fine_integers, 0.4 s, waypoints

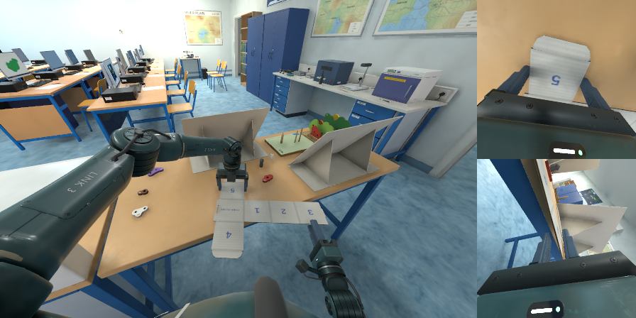R 456 -199 2, 99 12 -1, 1 0 100, 23. L 583 110 12, 0 0 -100, 10 -99 0, 99. Base. Camera 114 13 522, 79 12 -60, 15 -99 0
45596,-19853,185,11567,13022,12985,2343,58321,10951,1202,31373,1614,-48,9904,0,0,0

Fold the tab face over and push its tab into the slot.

47400,-19603,20,11558,13020,12993,2343,58327,10949,703,31357,1599,-69,9336,-1,-5,0
